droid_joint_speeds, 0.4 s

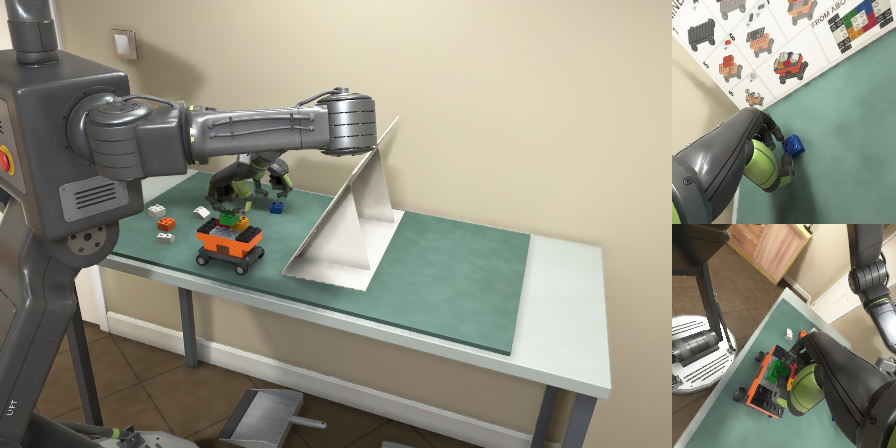R joints 95 39 -113 114 117 -44 -55, 337 -52 141, 0 0 -100, -38 92 0, 7, tips 18 31 106, 18 63 108, 7 44 65, -10 42 57, -21 41 52. L joints 59 27 -65 66 77 -53 -27, 594 106 50, 0 0 -100, -57 82 1, 11, tips 17 -28 107, 17 -66 108, 6 -44 74, -9 -40 66, -21 -39 59. Torso joints 459. Base. Camera -330 -966 693, 66 60 -45, 69 -73 4

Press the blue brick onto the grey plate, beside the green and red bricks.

[-0.01, 0.00, 0.00, -0.01, 0.01, -0.01, -0.02, 1.00, 0.000, -0.003, 0.002, 0.000, 0.000, 0.000, 0.000, 0.000, 0.000, -0.002, 0.000, 0.003, 0.000, 0.000, 0.000, -0.01, -0.02, 0.00, -0.02, -0.01, 0.02, 0.01, 0.89, 0.000, 0.000, 0.000, 0.000, 0.000, 0.000, 0.000, 0.000, 0.000, 0.000, 0.000, 0.000, 0.000, 0.000, 0.000, 0.000, 0.000, 0.000, 0.000]
